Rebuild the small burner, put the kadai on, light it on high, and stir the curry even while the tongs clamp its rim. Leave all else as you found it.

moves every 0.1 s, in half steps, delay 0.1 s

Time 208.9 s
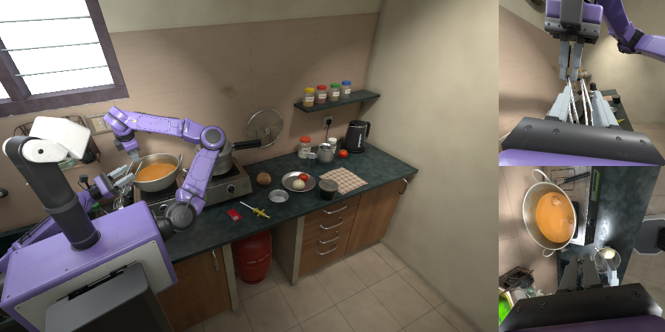C534 R373628468485593532559535427005e462601448 L371637453578477558562538431029e281674360

R501498507504502504522 L478520449480482528471
R501500504503502503500 L482512473486486517500
hold
L496502499497498503500
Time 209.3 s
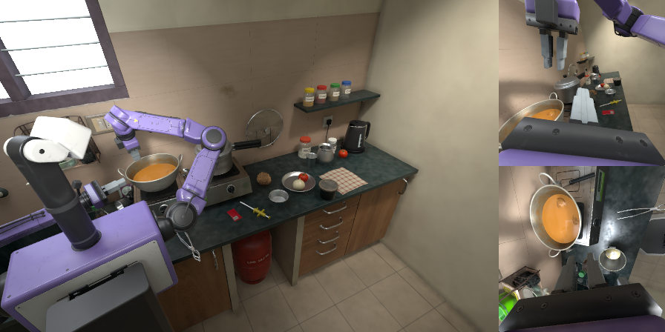C534 R374627469484592535557538427022e462602448 L368640444574495567563540433000e266644350

hold
hold
R501500499 L501500499
hold
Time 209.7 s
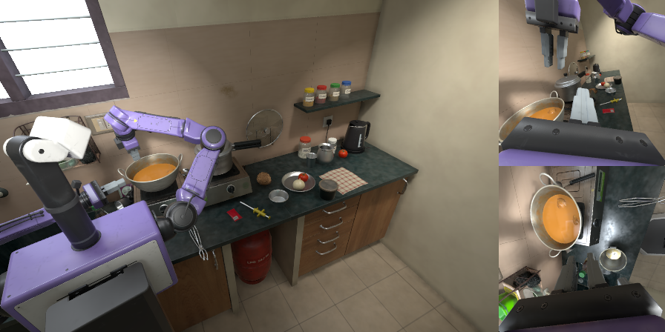C534 R373627469484592535557538427022e462602448 L368640444574496567563540433000e266642349

hold
hold
hold
hold
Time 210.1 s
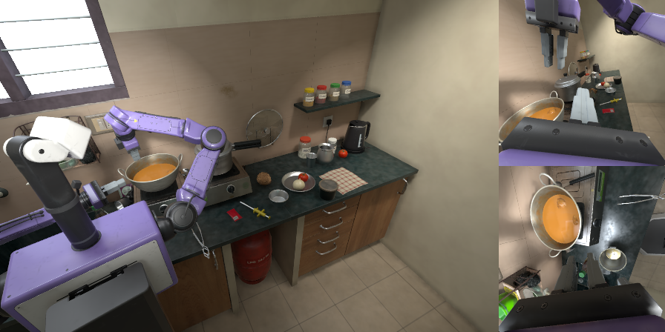C534 R373627469484592535557538427022e462602448 L368640443574496567563540433000e266641349

hold
hold
B500500495
B500500484
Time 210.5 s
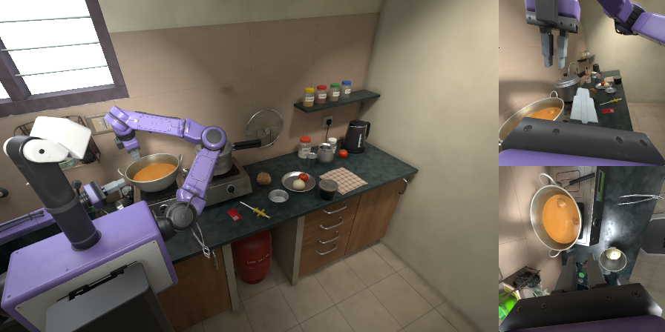C534 R373627469484592535556538427022e462602448 L368640444574496567563540433000e266641349

B500500471
R504500501 L504500501 B500500459
B500500448
B500500438
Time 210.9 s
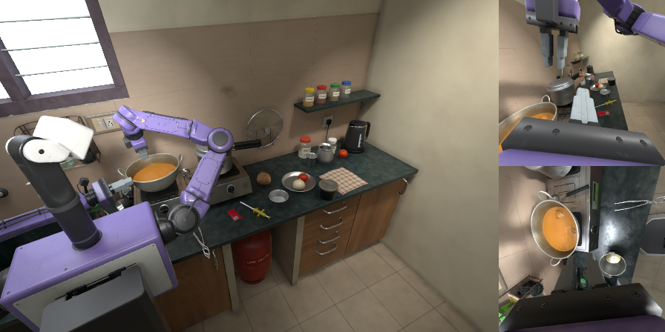C534 R385627470487592536550538422022e470602443 L377640446580496560556540428000e267641359

R503500500 L503500500 B500500431
B500500425
B500500421
B500500419
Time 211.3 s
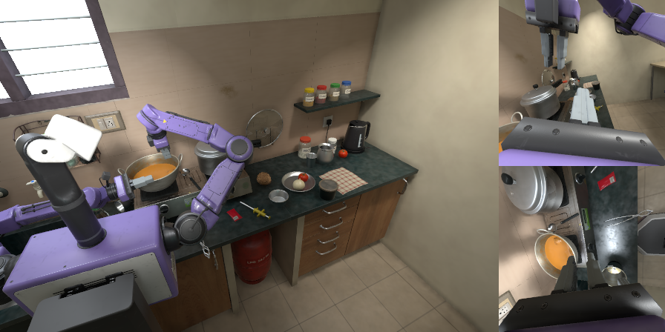C534 R411627470495592538533538413022e488602427 L398640447590496543541540418000e272641383

R503500497 B500500419
B500500421
B500500425
R499498499 B499500432
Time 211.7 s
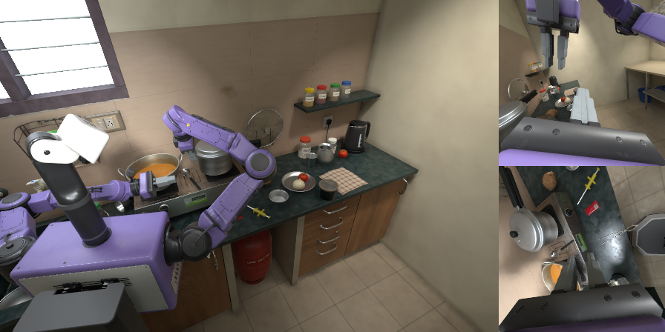C534 R440627463503592538512538408022e504602403 L422640444598496521521540411000e285641411

R497498500 B499500440
B500500450
B500500460
R497500503 B500500472
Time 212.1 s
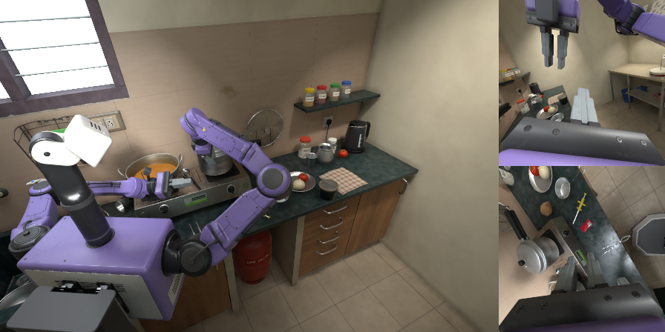C534 R460627453510592537496538408022e514602379 L440640437600496503505540409000e301641432

L496500501 B500500485
R496500501
hold
hold
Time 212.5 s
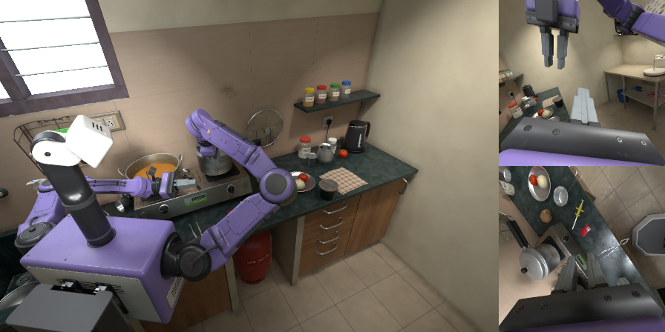C534 R463627451511592537493538408022e515602376 L442640436600496500502540409000e303641434

hold
hold
R499514507500492497500 L494502508491498503510
R493532516499482493504 L483506517482494504512
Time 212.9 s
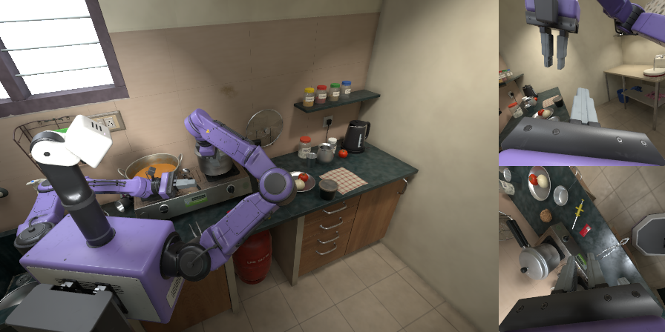C534 R463627452511592537493538408022e515602376 L442640436600496501502540408002e303641434

R486560531496464484500 L467514532466488508500
R480584542494452480506 L453526544452482511516
R474602548495440477500 L440536550441478511500
R471612545495434477509 L433546552435476511517
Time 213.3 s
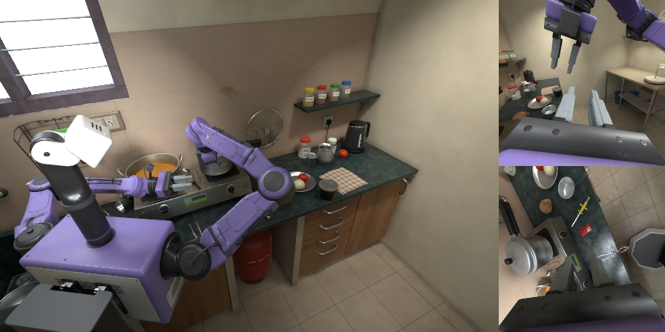C534 R460638457512592537517535408032e514603380 L436643442600502508508520402028e299637431

R466616539497430477500 L428552546433476509500
R462618532499428479509 L423556539432478508513
R457620525500428480500 L421560533432478505500
R453618518500428483508 L418562528429476502504
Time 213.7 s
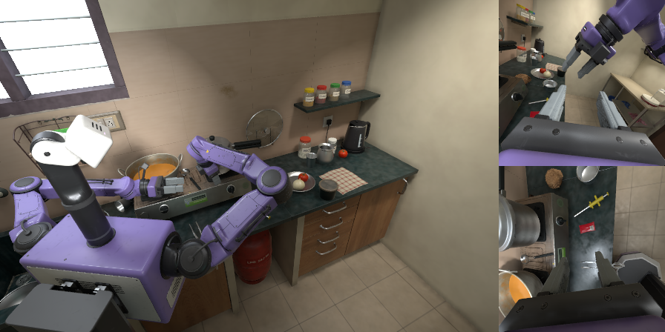C534 R454658464508592539558528423050e514609387 L423653449597512520522480405058e289633424

R452618511502428484500 L416562521431476501500
R450618504504428487504 L415562514431476498500
R448616495507428487500 L415562508432478494500
R446614488509428489500 L417562501432478491500
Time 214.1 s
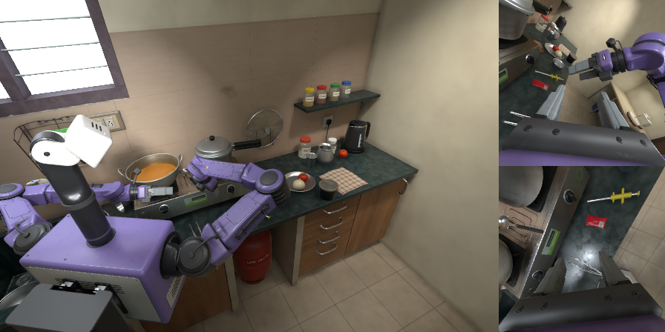C534 R446679466500591542587521455062e513615393 L408664453594522526534442426062e280633414

R446612480511428489500 L417562495434478490500
R445610473514428489500 L418562491434478490500
R448606464517428489500 L422560487436478487500
R449602457520430489500 L431558484442480487500
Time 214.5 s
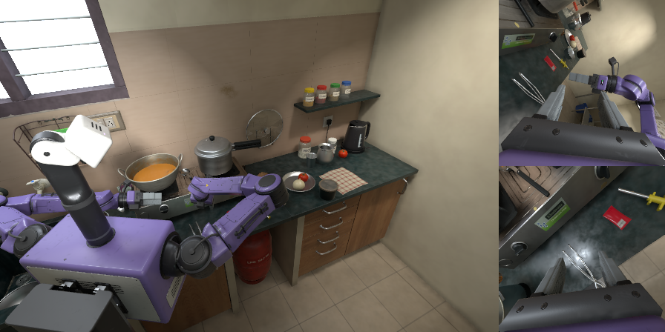C534 R436699463487588545599515498062e513623398 L393674452592526529537416460062e272635401

R456596453521434487500 L449548485455484488500
R462588450523440486500 L466534488468490493500
R471568456520452489500 L483520494482494496500
R480548466516466493500
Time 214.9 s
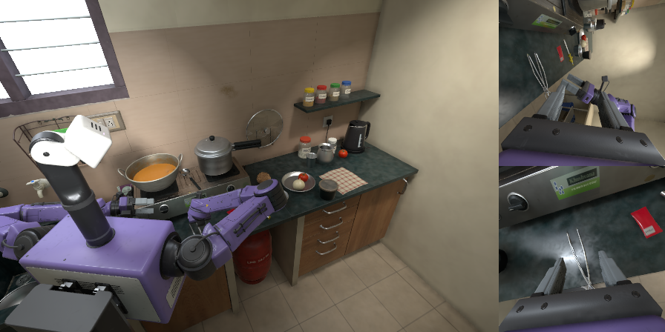C534 R429716455476584549593505537062e512630401 L384682450591528531533406488062e267637392

R490524479509480497500
R497510491
hold
hold
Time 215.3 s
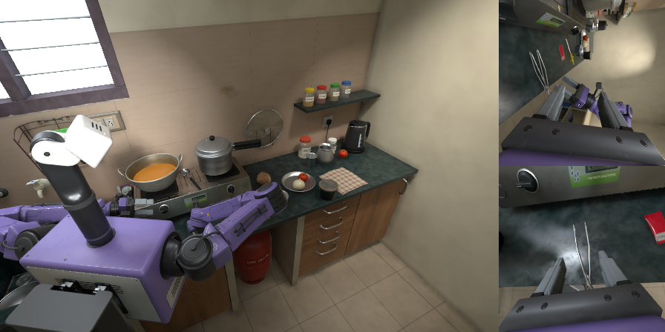C534 R427720451472582550587500548062e512633401 L384683450591528531532406490062e267638391

hold
hold
hold
hold
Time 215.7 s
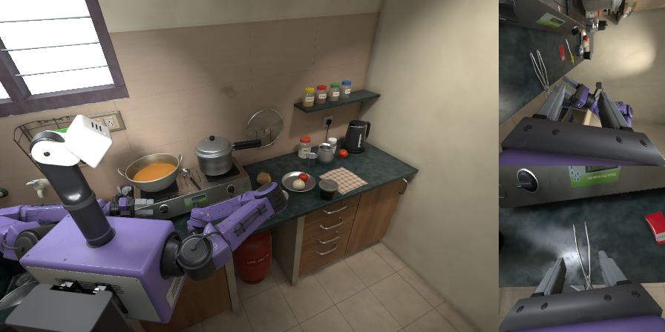C534 R427720451472582550588501548062e512634401 L384683450591528531532406490062e267638391

R497510506
R493524516
R486546531501502499500
R480562542
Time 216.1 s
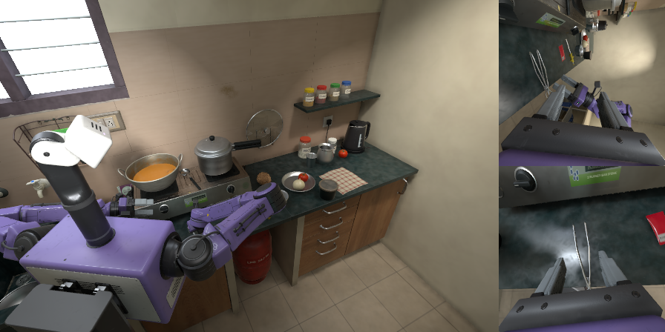C534 R426722453472582550588501548062e511634402 L384683449591528531532406490062e267638391

R477572548
R476572549500502500500
R480564542
R483552534 L499500499
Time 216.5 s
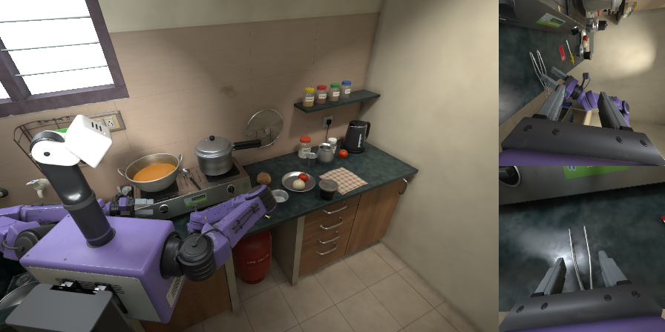C534 R422735461473582551588500547062e504642409 L384683450591528531532406490062e267638391

R489536523
R491522514
hold
hold
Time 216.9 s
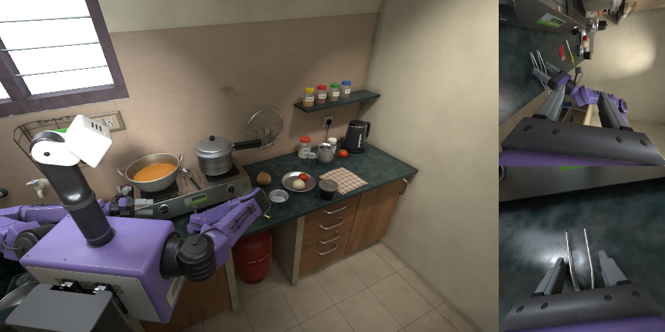C534 R420741465473582551588500547062e499647412 L383683450591528531532406490062e267638391

hold
R500500500500500500460
R500500500500500500460
R500500500500500500460
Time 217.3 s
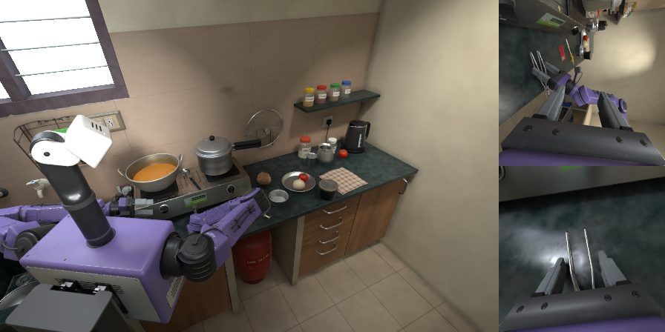C534 R420741466473582551588500547045e499648413 L383683450591528531532406490062e267638391

R500500500500500500490
R500500500500500500490
R500500500500500500490
hold
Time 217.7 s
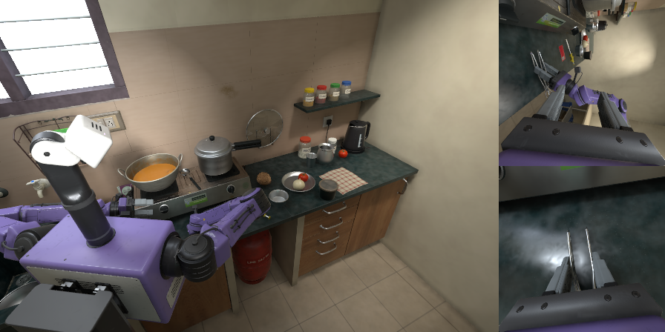C534 R420741466473582551588500547039e499648413 L383683450591528531532406490062e267638391

hold
R500490500 L500508508503498506500
R500476500 L503518520504498510500
R500452500497502506500 L511532534507496518500
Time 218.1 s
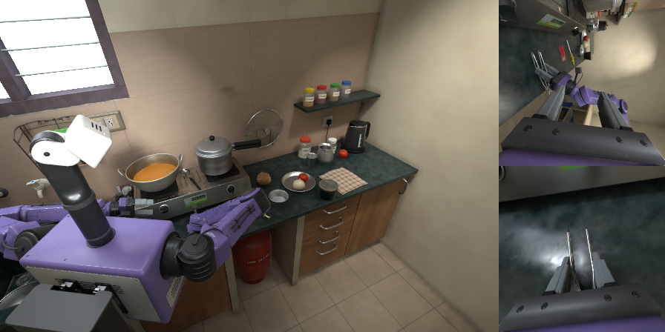C534 R420741466473582551588500547039e499648413 L383683450590529531534407489062e267637391

R501438499493504513500 L522540543510496521500
R503432497487510527500 L544542544510496521500
R501438496481514541500 L562536540508498514500
R501446496476518555500 L585526532506496506500
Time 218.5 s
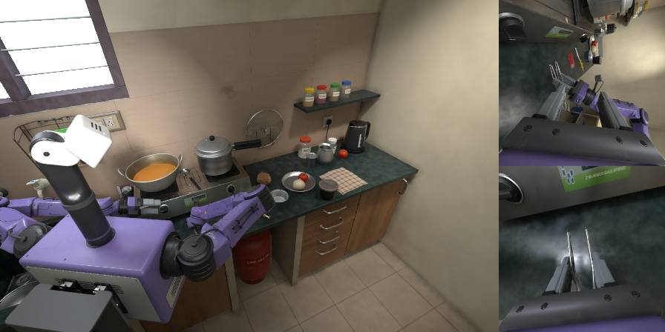C534 R420730465467581548590511543039e503642410 L388690458586538535545412485062e271636401

R501452499474520565500 L600516528504492496500
R503458497475522569500 L606504528497488486500e559582571
R503462497478524572500 L602496529493482479500e562586560
R501468499481520564500 L576490526492482477500e551570540
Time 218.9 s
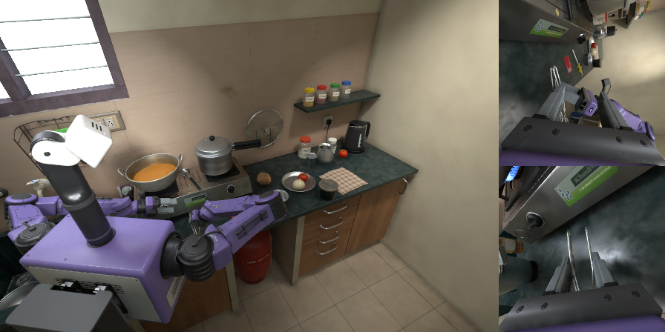C534 R421722465443571542582550527039e512643402 L405693463585536539543411487062e281646416

R500474500485516554500e494450506 L548492517494484483500e534554523
R504476504491516542500e479426524 L524494513494488489500
R504478501491514540500e481444518 L513496510496492493500
R507474501491516548500e500488500 L507496507497494494500
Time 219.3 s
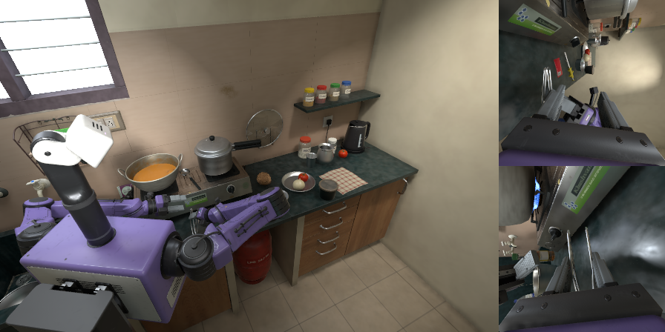C534 R421717465428553544564575514039e513637400 L414692466584529545536407494062e288655422

R507468499491518562500e514528483 L506500503
R511460503492522572500e526552475
R513460502494524576500e524564470
R513454504497524576500e520574469 L500496500
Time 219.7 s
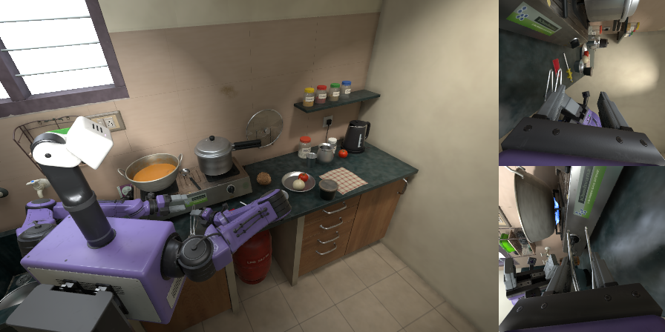C534 R422712465418527551533594503039e515639399 L415692467584528546534406496062e289658422

R514454503501524575500e513576473
R517450503504524572500
R518446502505522568500
R516448502504518555500
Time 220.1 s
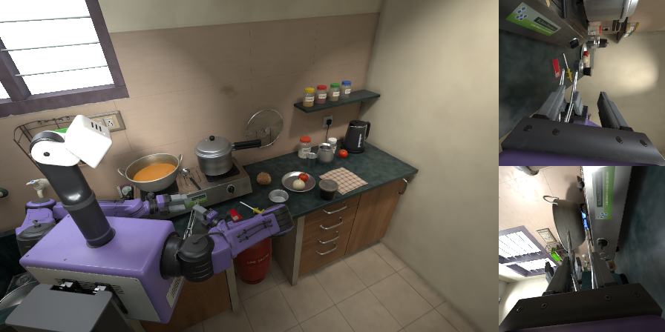C534 R425703466422491562490599501039e517651394 L415692467584528546534406495062e289657422

R513458502504514541500
R506472500503508523500
hold
hold
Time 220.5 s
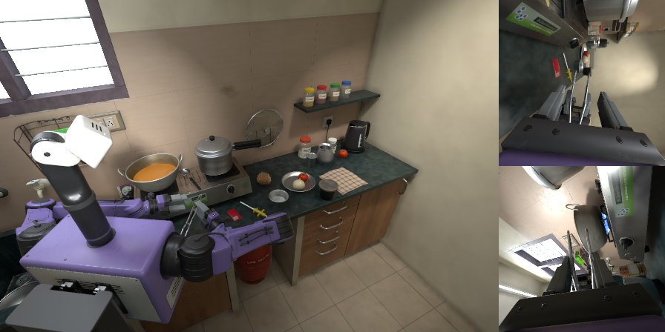C534 R427697466431473567467594505039e518658391 L415692467584528546534406495062e289657422

hold
hold
hold
hold
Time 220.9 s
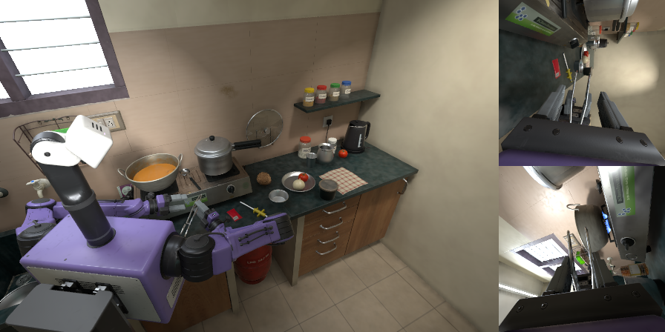C534 R427696466431473567467594505039e518658391 L415692467584528546534406495062e289657422

L508502503
L517504509
L531510514
L541514522501500499500
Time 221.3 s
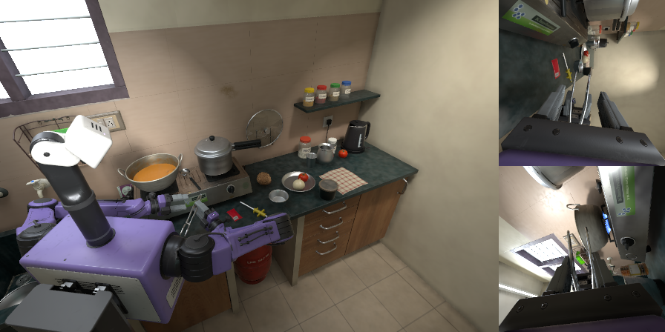C534 R427696466431473567467594505039e518658391 L417692468584528546534406495062e290658423

L549516524
R500500500500500503500 L548516526
L544514524
L537512520
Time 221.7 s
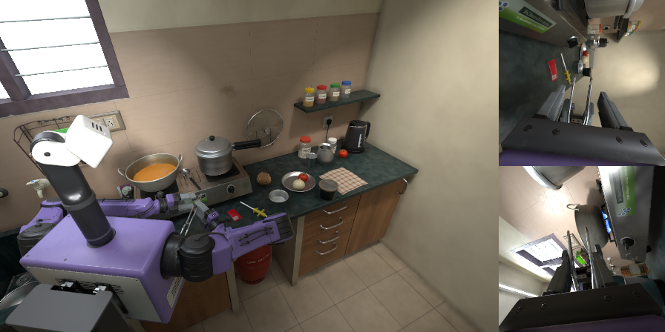C534 R427696466432472567466594505039e517658391 L426695473584527546533406495062e300662429

L527508513
L517504509
L508502503
hold
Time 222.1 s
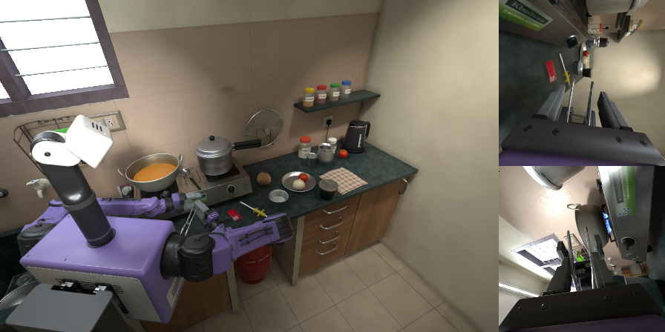C534 R427696466432472567466594505039e517659391 L430697475584527546533406495062e303663430

hold
hold
L500500500499500499460
L500500500499500499460
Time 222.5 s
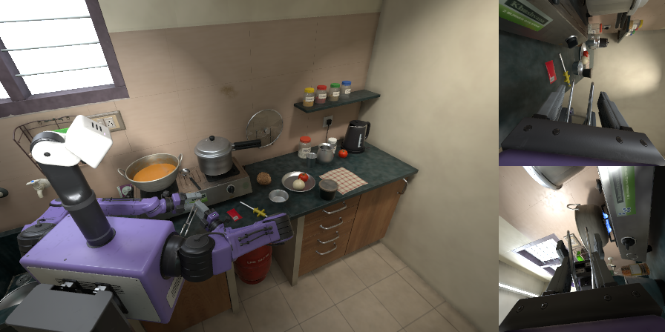C534 R427696466432472567466594505039e517659391 L430697475584527546533406495062e304663430

L500500500500500500460
L499498499500500500490
L499498499500500500490
R500500500499500499500 L500498500500500500490
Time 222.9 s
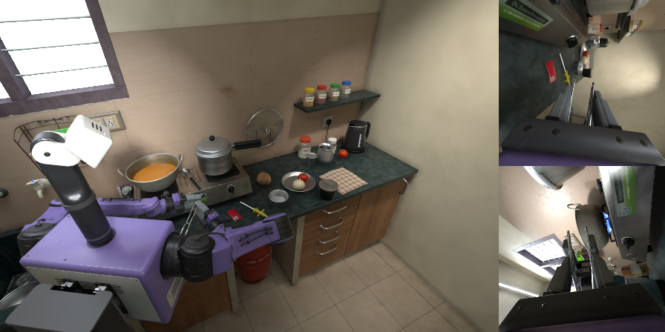C534 R427696466432471567466594505039e517659391 L430697475584527546533406495040e304663430

hold
hold
hold
hold
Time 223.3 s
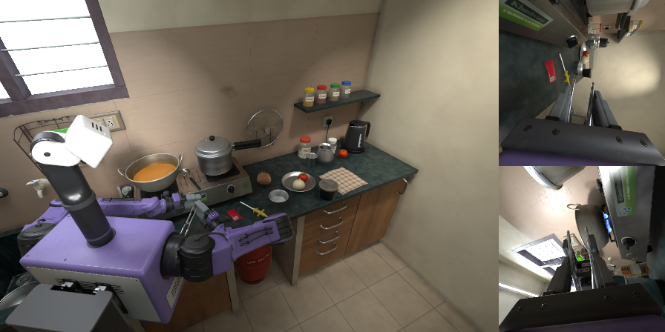C534 R427696466432472567466594505039e517658391 L430697475584527546533406495040e304663430

hold
hold
hold
L501498499
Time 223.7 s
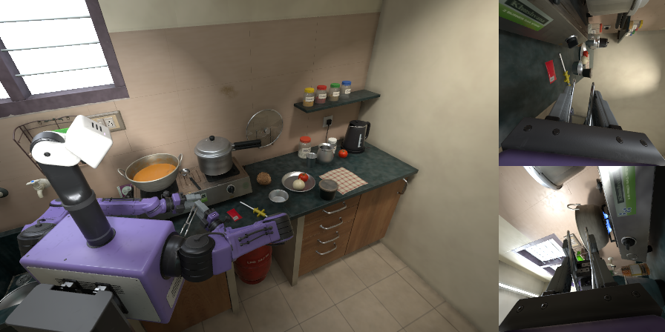C534 R427696466432472567466594505039e517658391 L430697475584527546533406495040e304663430

hold
hold
R500500500499500499525
hold
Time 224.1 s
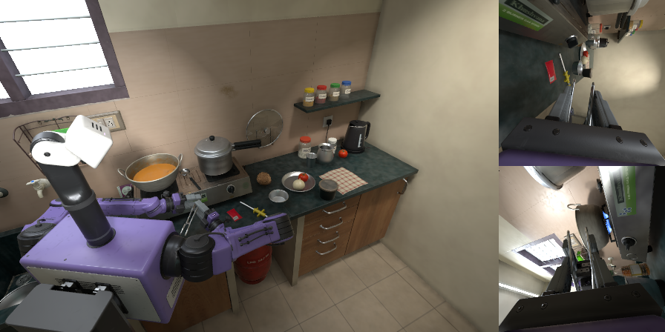C534 R427696466432472567466594505039e517658391 L430697475584527546533406495040e304663430

hold
hold
hold
hold
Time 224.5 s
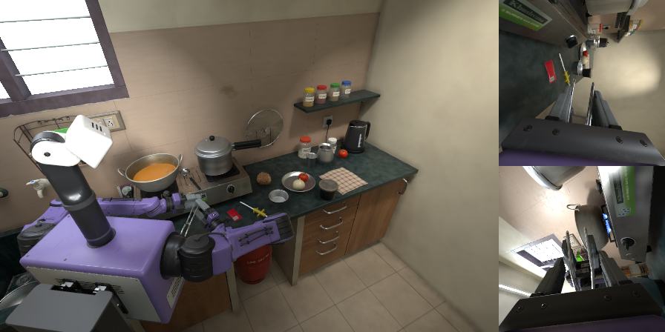C534 R427696466432472568467594505064e518658391 L430696475584527546533406495040e304663431

hold
hold
R500500497
R506502492
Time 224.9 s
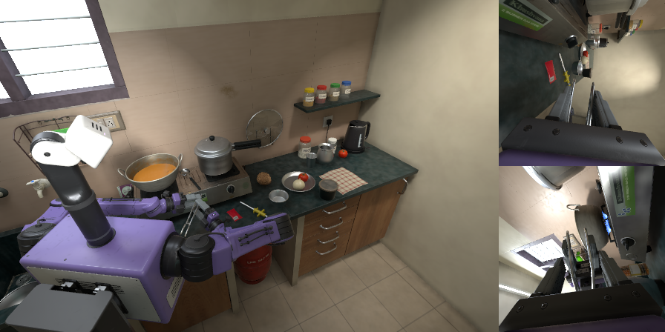C534 R427696466432472568467594505064e518658391 L430697475584527546533406495040e304663431

R514506483
R530512471
R541518459
R550520451
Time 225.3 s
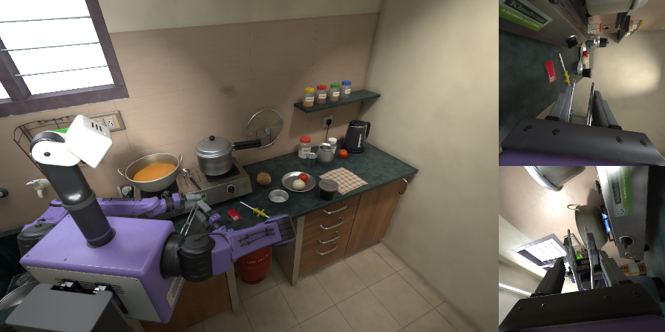C534 R430698463432473568467594505064e519658389 L430697475584527546533406495040e304663431

R550520451
R540516458
R529512469
hold
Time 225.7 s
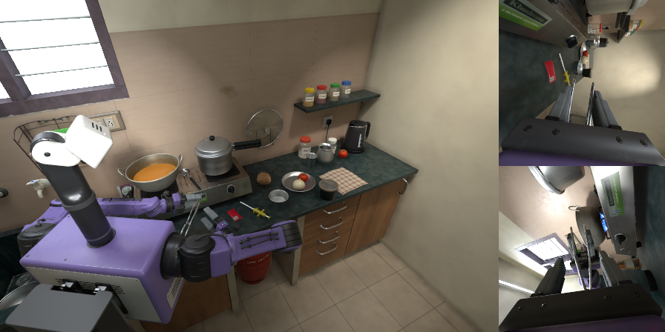C534 R438701455432473568467594505064e523657382 L430697475584527546533406495040e304663431

R506502494
hold
hold
hold
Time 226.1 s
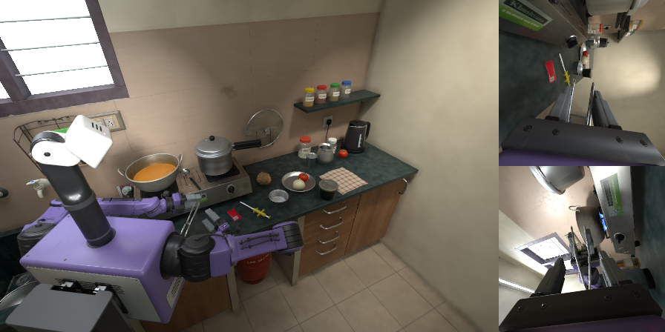C534 R440701453432473568467594505064e524657380 L430697475584527546533406495040e304663431

R508496500500502492503 L500508500501506507500
R517492500500502480507 L503518500503512517500
R534488500497504460500 L507532504507522530500
R548488500496506445504 L508546506510530541500
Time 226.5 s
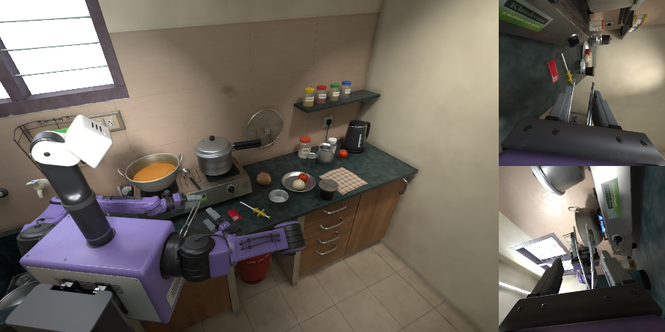C534 R441701454430477568473596505071e525655378 L430699475585531543538408492040e304661432

R562490500495510432500 L507556510514536551500
R568494500492510426505 L504560513518538558500
R568498500491508425500 L501558516522538557500
R565500500489508429500 L500554517524536552500
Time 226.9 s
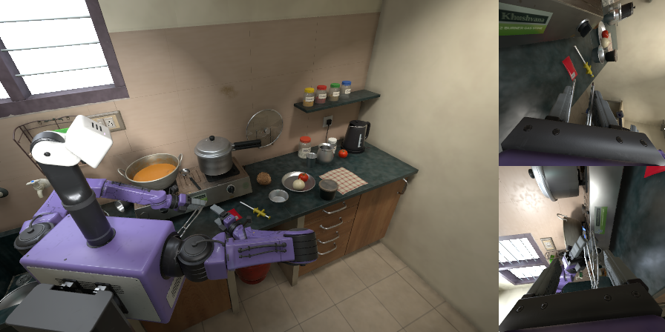C534 R452699454431508572514599502080e530646363 L432709476580553528559424473040e316641439

R549500502492506449500 L498538513518526538500
R527500502496506473500
R510500501 L499504501503504509500
R500500500
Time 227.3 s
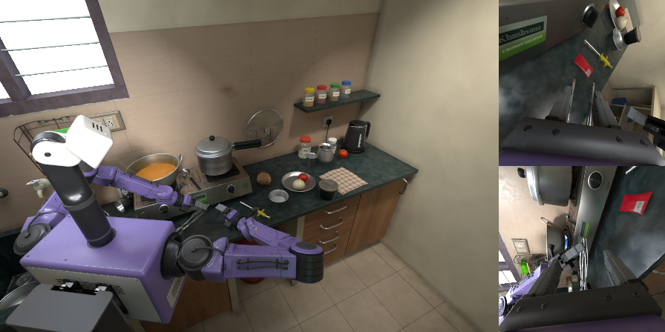C534 R460699454439530574541591497080e531645349 L432715479571566524568442456040e332625440

hold
Re501494504
L501500499
Re500498503 L500500500
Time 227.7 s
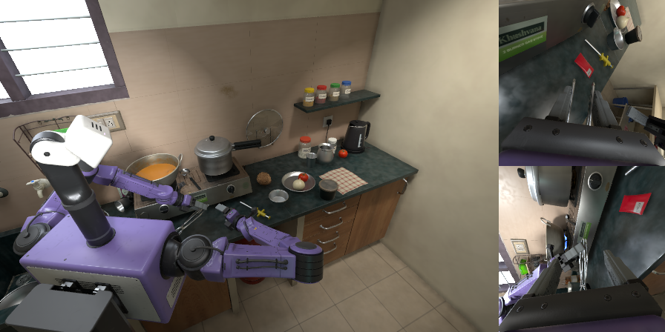C534 R460699454440530574541591497080e531645349 L432715479571566524569442456040e333624440

Re500502500
Re500502497
Re500500500
Re500500500
